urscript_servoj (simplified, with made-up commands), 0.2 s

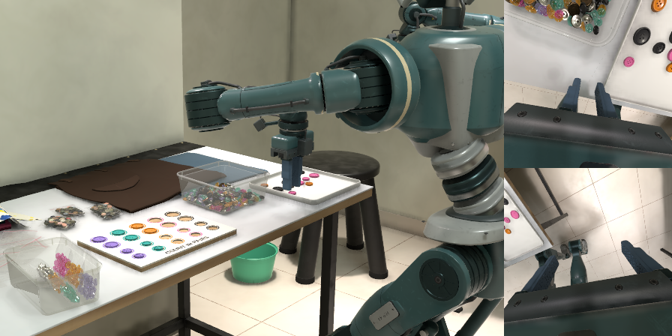R joints 108 73 -92 124 -77 100 -125, 352 -298 222, 0 0 -100, -5 -100 0, 110. L joints 77 46 -92 128 76 -87 93, 333 145 60, 0 0 -100, 19 -98 0, 26. Torso joints 306. Base. Camera -876 1333 602, 72 -63 -29, -66 -75 1
right: servoj([1.8813, 1.2706, -1.5983, 2.1622, -1.3417, 1.7400, -2.1833])
right: rq_move(0)
left: servoj([1.3473, 0.8046, -1.6010, 2.2325, 1.3297, -1.5178, 1.6248])
left: rq_move(194)
set_torso([0.306])
set_base([0.000, 0.000, 0.0000])

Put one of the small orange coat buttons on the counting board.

right: servoj([1.8806, 1.2711, -1.5986, 2.1626, -1.3416, 1.7390, -2.1833])
left: servoj([1.3653, 0.6479, -1.5931, 2.0547, 1.3590, -1.5154, 1.5883])
set_base([0.000, 0.000, 0.0001])
